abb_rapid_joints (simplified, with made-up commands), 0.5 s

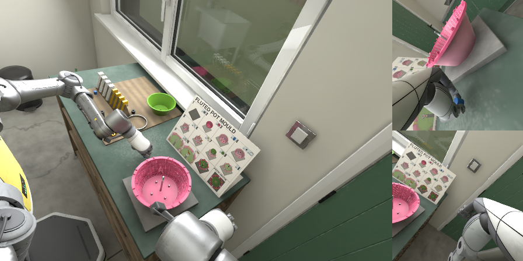R joints 60 125 -51 113 -69 56 -167, 449 -463 333, 0 0 -100, 100 0 0, 104, tips 9 -10 133, 25 112 135, 6 113 135, -11 113 131. L joints 55 45 -72 125 33 -58 20, 565 18 29, 33 8 -94, -32 95 -3, 3, tips 16 -37 134, 17 -64 135, 7 -49 67, -11 -47 60. Torso joints 652. Base. Camera 237 -513 867, 55 46 -70, 77 -60 22
T_ROB_R: MoveAbsJ [59.5,124.6,-51.3,113.3,-68.9,55.7,-167.3], v10, fine, tool0;
T_ROB_R: g_MoveTo 103.7;
T_ROB_R: Set_thumb [8.8,-10.0,133.1];
T_ROB_R: Set_index [24.9,112.3,134.9];
T_ROB_R: Set_middle [6.5,112.7,135.3];
T_ROB_R: Set_ring [-11.4,113.1,131.3];
T_ROB_L: MoveAbsJ [54.7,44.8,-72.1,124.9,32.9,-58.4,19.6], v10, fine, tool0;
T_ROB_L: g_MoveTo 3.1;
T_ROB_L: Set_thumb [16.4,-37.2,133.5];
T_ROB_L: Set_index [16.9,-64.4,134.9];
T_ROB_L: Set_middle [7.5,-48.6,67.0];
T_ROB_L: Set_ring [-11.0,-47.3,60.2];
Set_torso [651.7];
Set_base [0.0,0.0,0.0];

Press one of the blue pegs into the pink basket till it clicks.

T_ROB_R: MoveAbsJ [59.5,124.5,-51.3,113.2,-69.0,55.8,-167.3], v10, fine, tool0;
T_ROB_R: Set_thumb [8.8,-9.9,133.1];
T_ROB_R: Set_middle [6.5,112.7,135.4];
T_ROB_L: MoveAbsJ [52.7,44.2,-72.5,123.7,30.5,-56.8,19.3], v30, fine, tool0;
T_ROB_L: g_MoveTo 0.0;
T_ROB_L: Set_thumb [18.4,-55.2,127.7];
T_ROB_L: Set_index [19.7,-46.5,128.5];
T_ROB_L: Set_middle [7.5,-48.6,67.9];
T_ROB_L: Set_ring [-11.4,-46.6,59.8];
